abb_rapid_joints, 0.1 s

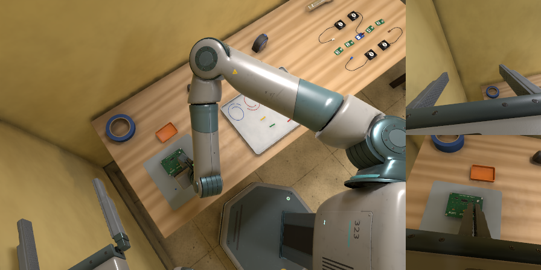R joints 86 28 -124 124 -133 92 151, 529 -223 48, 40 -38 -83, -70 -72 -1, 4. L joints 56 -11 -1 115 37 -105 169, 687 -16 509, 61 -72 -32, -77 -64 -1, 128. Torso joints 759. Camera 449 -44 997, 2 -29 -96, -99 -15 3
T_ROB_R: MoveAbsJ [86.1,27.9,-124.0,123.9,-133.0,92.5,151.3], vmax, fine, tool0;
T_ROB_R: g_MoveTo 4.4;
T_ROB_L: MoveAbsJ [56.2,-11.3,-0.8,114.8,36.5,-105.2,169.0], vmax, fine, tool0;
T_ROB_L: g_MoveTo 128.0;
Set_torso [758.5];

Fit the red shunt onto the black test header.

T_ROB_R: MoveAbsJ [84.6,28.8,-123.2,123.7,-133.6,93.4,150.7], vmax, fine, tool0;
T_ROB_R: g_MoveTo 0.0;
T_ROB_L: MoveAbsJ [56.0,-11.3,-0.9,114.8,36.5,-105.1,169.0], vmax, fine, tool0;
Set_torso [760.0];
